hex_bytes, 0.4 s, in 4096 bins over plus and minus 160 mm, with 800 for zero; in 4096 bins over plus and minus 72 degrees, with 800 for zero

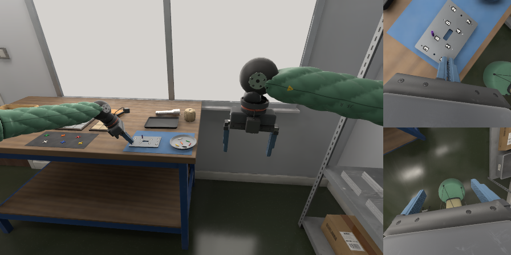R 160 320 464, 0 100 0, 98 0 -19, 110. L -306 518 825, 47 87 17, 35 0 -94, 4. Camera 550, 0 47 88, 100 0 0

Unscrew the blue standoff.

8087FA8068008008000007F88077F99A3808533FFF
